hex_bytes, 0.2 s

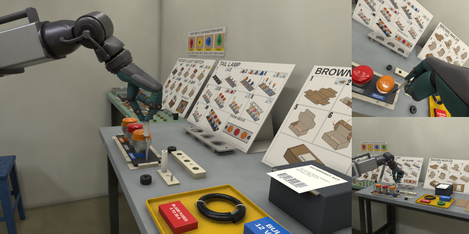R -71 151 642, -1 100 7, 98 -1 21, 2, tips 14 39 121, 24 60 122, 6 50 121, -8 29 64, -17 31 57. Base. Camera 282, 1 23 97, 100 -3 0

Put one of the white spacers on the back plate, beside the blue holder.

7FE7FF833800800800FFF800800800800800800800800800800800800800800800800800800
